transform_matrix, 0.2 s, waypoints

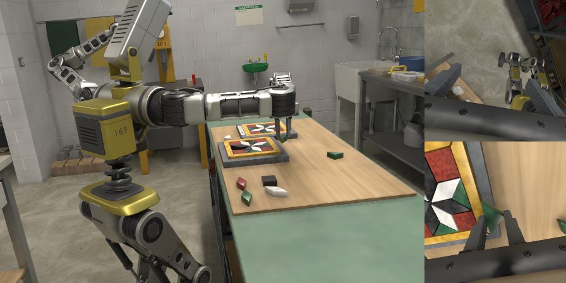R 495 -315 954, 0 0 -100, 72 -70 0, 29. L 282 338 1179, 0 0 -100, 0 -100 0, 110. Base. Camera -665 -974 1368, 71 63 -31, 64 -76 -8
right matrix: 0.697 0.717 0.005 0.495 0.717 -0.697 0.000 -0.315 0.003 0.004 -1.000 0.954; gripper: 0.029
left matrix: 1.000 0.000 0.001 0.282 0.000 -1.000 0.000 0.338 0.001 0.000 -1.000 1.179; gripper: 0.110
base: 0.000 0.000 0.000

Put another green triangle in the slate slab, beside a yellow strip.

right matrix: 0.703 0.711 -0.003 0.468 0.711 -0.703 0.003 -0.272 0.000 -0.004 -1.000 0.955; gripper: 0.019
left matrix: 1.000 0.000 0.002 0.282 0.000 -1.000 0.000 0.338 0.002 0.000 -1.000 1.179
